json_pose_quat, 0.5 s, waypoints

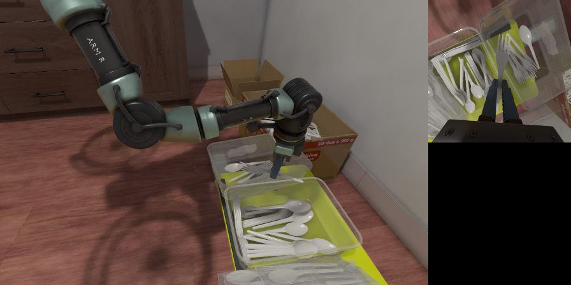R 405 -213 400, 6 10 -99, 77 63 11, 9. Camera 60 -473 836, 39 67 -64, 86 -50 0
{"arm": {"position": [0.405, -0.213, 0.400], "rotation": [0.004, 0.425, 0.903, 0.057], "gripper": 0.009}}

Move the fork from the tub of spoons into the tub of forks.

{"arm": {"position": [0.427, -0.159, 0.388], "rotation": [-0.029, 0.163, 0.986, 0.028], "gripper": 0.006}}
